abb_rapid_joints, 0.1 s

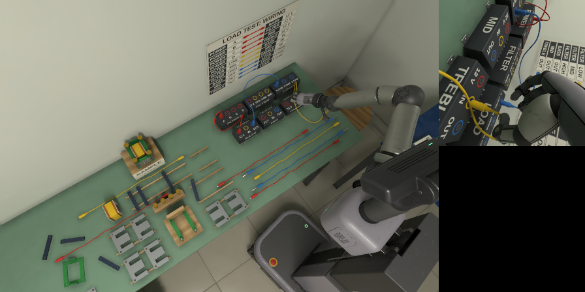R joints 139 59 -3 105 -43 20 -81, 531 -368 107, 56 -45 -69, 65 76 2, 14, tips 14 21 91, 15 58 91, 6 36 62, -9 34 56. Torso joints 797. Base. Camera 232 446 1329, 28 -28 -92, -69 -72 1
MoveAbsJ [138.8,58.9,-3.5,105.3,-42.5,20.0,-80.8], vmax, fine, tool0;
g_MoveTo 13.6;
Set_thumb [14.3,20.9,90.9];
Set_index [14.5,57.8,91.5];
Set_middle [5.6,36.4,61.9];
Set_ring [-8.8,34.0,55.5];
Set_torso [796.7];
Set_base [0.0,0.0,0.0];

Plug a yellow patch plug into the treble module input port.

MoveAbsJ [123.8,61.5,7.4,98.0,-48.6,21.2,-77.9], vmax, fine, tool0;
g_MoveTo 14.0;
Set_middle [5.6,36.4,62.0];
Set_ring [-8.8,34.0,55.6];
Set_base [-0.1,0.0,0.0];
